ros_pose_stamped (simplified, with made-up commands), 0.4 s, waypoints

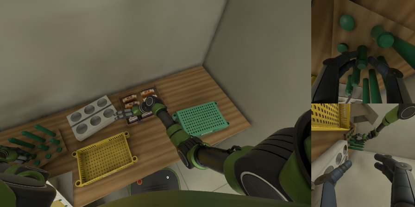R 484 163 202, -19 98 -5, -27 0 96, 53, tips 0 -36 145, 12 34 147, -12 34 147. L 370 741 72, 12 -12 -98, 73 68 1, 21, tips 0 19 145, 12 -19 147, -12 -21 146. Base. Camera 100 -6 973, 50 -7 -86, -14 -99 0
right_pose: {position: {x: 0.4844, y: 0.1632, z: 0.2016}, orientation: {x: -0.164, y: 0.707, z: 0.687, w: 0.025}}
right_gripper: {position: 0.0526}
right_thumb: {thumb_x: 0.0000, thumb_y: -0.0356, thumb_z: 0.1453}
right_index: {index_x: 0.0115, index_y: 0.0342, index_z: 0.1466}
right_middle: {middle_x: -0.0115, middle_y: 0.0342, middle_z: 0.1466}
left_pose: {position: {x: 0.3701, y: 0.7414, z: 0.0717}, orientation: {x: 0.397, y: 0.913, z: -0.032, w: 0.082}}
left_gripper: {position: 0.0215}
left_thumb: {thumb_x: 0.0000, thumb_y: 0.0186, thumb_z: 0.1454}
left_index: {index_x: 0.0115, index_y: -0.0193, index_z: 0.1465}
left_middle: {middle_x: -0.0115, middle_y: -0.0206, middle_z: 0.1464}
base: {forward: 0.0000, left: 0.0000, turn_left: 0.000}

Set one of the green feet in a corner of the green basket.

right_pose: {position: {x: 0.4845, y: 0.1633, z: 0.2016}, orientation: {x: -0.164, y: 0.707, z: 0.687, w: 0.025}}
right_gripper: {position: 0.0530}
right_index: {index_x: 0.0115, index_y: 0.0349, index_z: 0.1465}
right_middle: {middle_x: -0.0115, middle_y: 0.0348, middle_z: 0.1466}
left_pose: {position: {x: 0.3700, y: 0.7417, z: 0.1050}, orientation: {x: 0.398, y: 0.913, z: -0.032, w: 0.082}}
left_gripper: {position: 0.0033}
left_thumb: {thumb_x: 0.0000, thumb_y: 0.0010, thumb_z: 0.1389}
left_index: {index_x: 0.0115, index_y: -0.0073, index_z: 0.1423}
left_middle: {middle_x: -0.0115, middle_y: -0.0071, middle_z: 0.1423}
